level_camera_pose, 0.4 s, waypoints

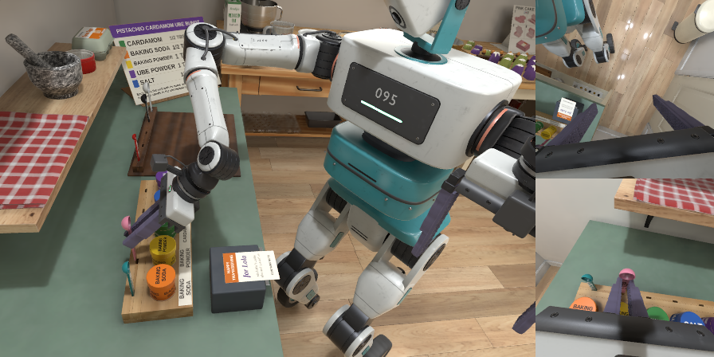R -219 570 488, -66 74 -13, -19 0 98, 13. L 304 353 273, 0 100 0, 64 0 -76, 128. Base. Camera 684, 7 62 78, 99 -11 0
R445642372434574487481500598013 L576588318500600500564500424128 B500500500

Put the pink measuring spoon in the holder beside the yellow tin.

R446644372434574488481500598000
